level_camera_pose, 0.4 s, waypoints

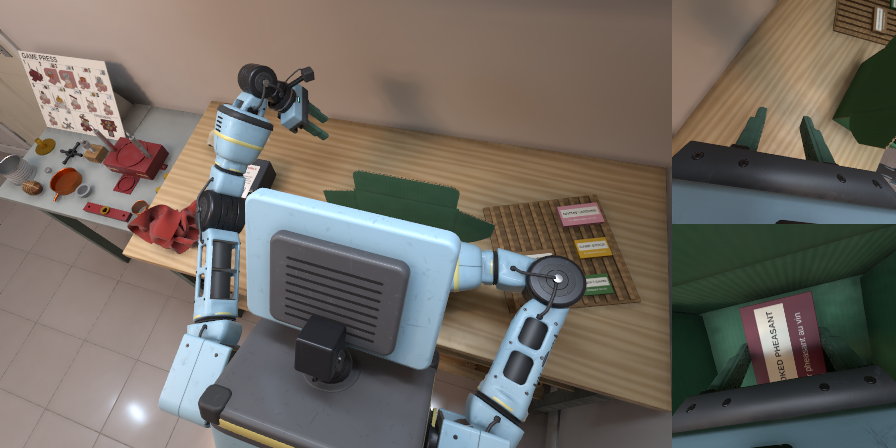R 13 996 396, 11 93 34, 95 0 -31, 90. L -154 783 702, 55 83 2, 4 0 -100, 46. Base. Camera 1034, -13 87 47, 99 15 0
R503749349511593534595500469090 L462696425555583502504500400046 B500500500

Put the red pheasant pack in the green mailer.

R503753349511593534595500469102
